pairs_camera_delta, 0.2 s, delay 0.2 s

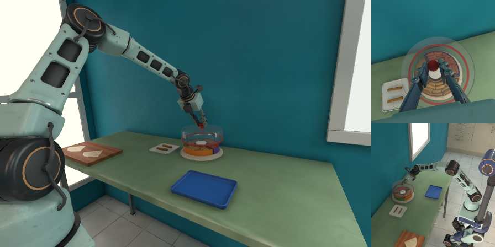R 80 -3 881, 37 63 68, 84 7 -53, 28. Base. Camera 359, -5 -98 -22

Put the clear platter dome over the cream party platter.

position x=-5 y=+7 z=+8 rotation rx=+0.4 ry=-0.5 rz=-0.1 grip=-8 | base forward=+0 left=+0 turn_left=+0.0
